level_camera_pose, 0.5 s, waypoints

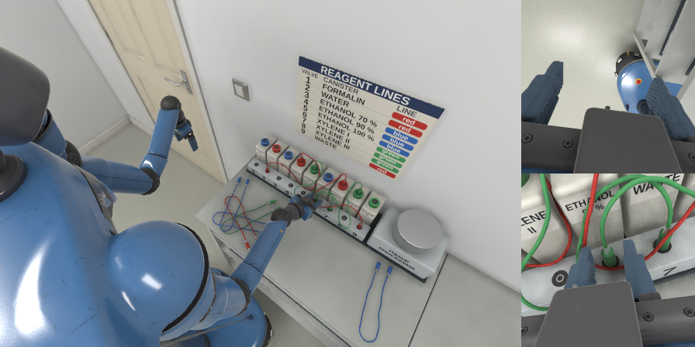R 168 982 540, 66 47 59, 66 0 -75, 34. L -396 904 816, 0 100 0, 78 0 -62, 94. Base. Camera 1065, -5 82 57, 100 6 0
R542745385566547559566500425034 L401726454500600500578500438094 B500500500

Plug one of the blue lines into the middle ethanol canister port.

R532730374566548558563506423034
